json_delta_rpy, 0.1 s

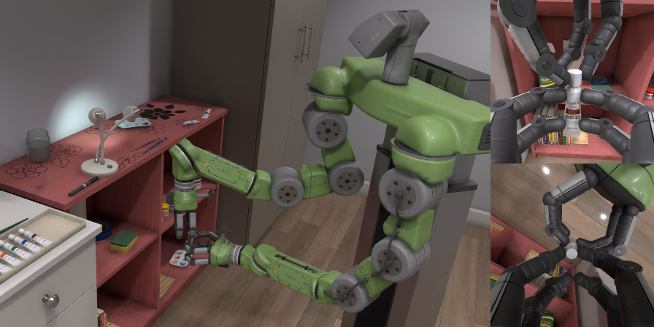R 434 -314 676, -3 3 -100, 14 99 3, 12, tips 18 -14 147, 18 14 147, -18 9 146, -18 -7 147. L 421 -315 629, 72 -68 -11, -68 -73 0, 11, tips 18 14 130, 18 -12 130, -18 -15 130, -18 15 130. Camera 832 1010 1534, -36 -84 -41, -93 36 9

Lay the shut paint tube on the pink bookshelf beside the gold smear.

{"right": {"position": {"x": -0.7, "y": -2.5, "z": 0.4}, "rotation": {"roll": -0.2, "pitch": 0.2, "yaw": -6.2}, "grip": 0.08, "middle": {"middle_x": 0.0, "middle_y": -1.1, "middle_z": 0.0}}, "left": {"grip": 0.00}}
